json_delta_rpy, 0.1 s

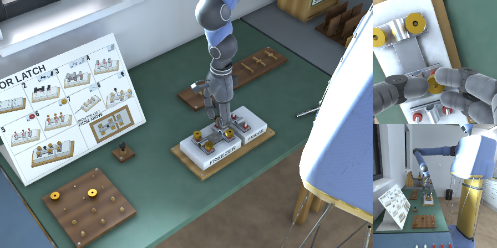R 502 -182 89, 0 0 -100, 74 -67 0, 10, tips 0 -19 160, 15 9 160, -15 18 161. Base. Camera 48 766 1111, 36 -61 -71, -86 -52 1

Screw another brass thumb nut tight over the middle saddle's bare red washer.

{"arm": {"position": {"x": 0.0, "y": 0.0, "z": -1.0}, "grip": 0.00}}
